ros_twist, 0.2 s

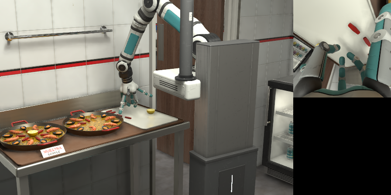R 591 106 82, 13 -27 -96, 98 15 9, 28, tips 0 -22 147, 111 -36 131, 13 17 147, -13 18 146, -112 -36 130. Base. Camera -1373 1090 705, 85 -46 -26, -48 -88 0

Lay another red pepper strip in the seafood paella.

twist: {linear: {x: 0.015, y: 0.034, z: -0.001}, angular: {x: 0.11, y: 0.07, z: 0.70}}
gripper: {position: 0.028}
thumb: {thumb_x: 0.000, thumb_y: 0.000, thumb_z: 0.000}
index: {index_x: 0.000, index_y: 0.000, index_z: 0.000}
middle: {middle_x: 0.000, middle_y: 0.000, middle_z: 0.000}
ring: {ring_x: 0.000, ring_y: 0.000, ring_z: 0.000}
little: {little_x: 0.000, little_y: 0.000, little_z: 0.000}
cmd_vel: {linear: {x: 0.000, y: 0.000}, angular: {z: 0.00}}
